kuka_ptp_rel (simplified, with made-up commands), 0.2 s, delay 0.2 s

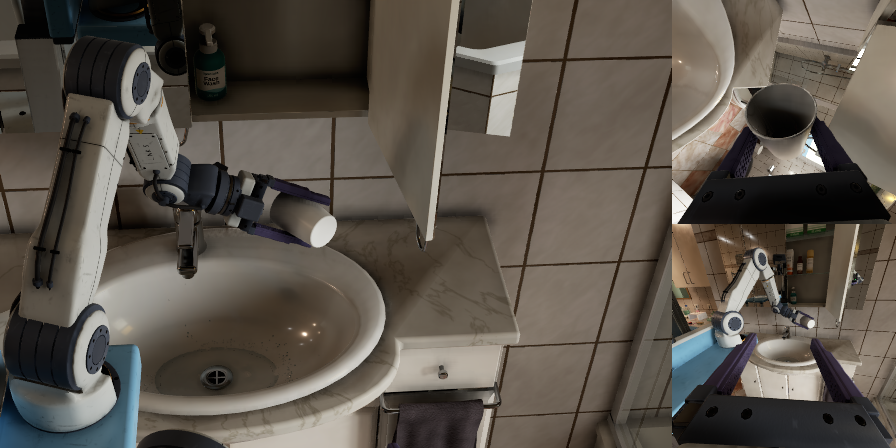R joints 18 29 104 63 111 49, 621 -81 443, -27 96 -7, 96 26 -14, 80. L joints 70 35 125 102 59 131, 622 524 247, 90 4 -43, 39 34 86, 63. Torso joints 814. Camera 527 -708 1323, 8 75 -66, 100 -9 2

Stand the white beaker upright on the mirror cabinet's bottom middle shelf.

L: PTP_REL {A1 -1.20, A2 -3.26, A3 -1.13, A4 -0.61, A5 -6.23, A6 -1.89}
L: GRIP(57.9)
